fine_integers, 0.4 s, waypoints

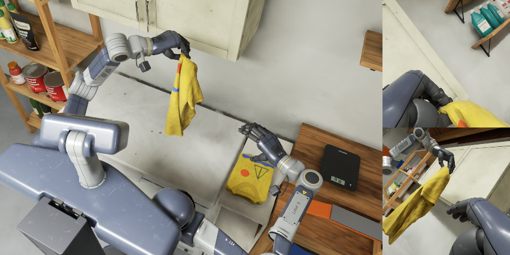R 430 -322 382, 33 69 -64, 27 58 77, 96, tips 15 -12 123, 21 106 124, 4 107 125, -13 107 122, -28 104 102. L 534 -18 571, 51 -40 -76, -61 46 -65, 0, tips 13 -38 125, 23 -51 126, 3 -53 127, -12 -48 122, -28 -49 109. Base. Camera -224 -374 1211, 59 24 -77, 44 -90 5
42951,-32160,38188,5824,26239,12262,9600,1509,-1216,12299,2106,10588,12378,397,10664,12546,-1285,10729,12164,-2814,10437,10222,53414,-1796,57061,-11950,24177,-8968,0,1291,-3848,12451,2344,-5097,12594,305,-5336,12675,-1242,-4771,12204,-2792,-4894,10923,0,0,0

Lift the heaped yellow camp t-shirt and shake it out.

42976,-32133,38187,5863,26118,12356,9600,1492,-1200,12307,2110,10591,12377,398,10684,12530,-1239,10746,12107,-2815,10434,10224,52743,-362,57382,-8849,26050,-10181,0,1861,-7107,10900,1841,-3166,11707,452,-4277,12131,-1234,-4785,12184,-2749,-4946,10920,24,5,2
